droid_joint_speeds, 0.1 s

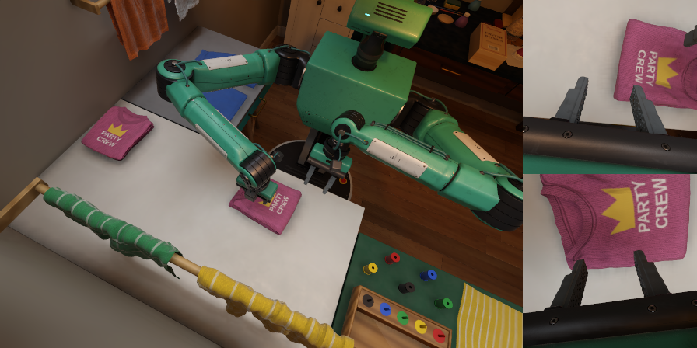R joints 103 37 -96 106 -72 91 -108, 525 -136 891, -13 1 -99, 7 100 0, 55. L joints 113 23 -90 126 91 -89 100, 439 19 958, 37 -1 -93, -6 -100 -1, 50. Torso joints 467. Base. Camera 871 -35 1664, -48 -14 -87, -42 90 9

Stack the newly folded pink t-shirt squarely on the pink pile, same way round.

[0.00, -0.12, 0.00, 0.07, -0.07, -0.04, 0.19, 0.50, 0.02, 0.51, 0.03, 0.17, -0.06, -0.05, -0.35, 0.54, 0.000, 0.000, 0.000, 0.00]
